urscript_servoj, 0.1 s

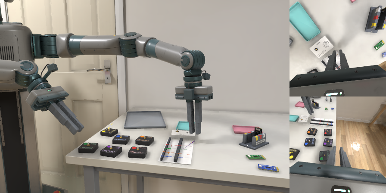R joints 84 -2 -99 93 -141 55 -114, 627 285 98, 51 54 -67, 73 -68 1, 16. L joints 92 55 -113 41 106 -73 -77, 670 705 46, 6 3 -100, 88 47 7, 15. Torso joints 643. Camera 1376 216 324, -91 37 -17, 38 92 -2
servoj([1.4584, -0.0381, -1.7221, 1.6213, -2.4536, 0.9604, -1.9921]) # right
rq_move(222) # right
servoj([1.6073, 0.9599, -1.9724, 0.7212, 1.8520, -1.2730, -1.3476]) # left
rq_move(226) # left
set_torso([0.643])

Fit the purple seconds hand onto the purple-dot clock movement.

servoj([1.5819, 0.9627, -1.9661, 0.7274, 1.8500, -1.2465, -1.3441]) # left
rq_move(239) # left
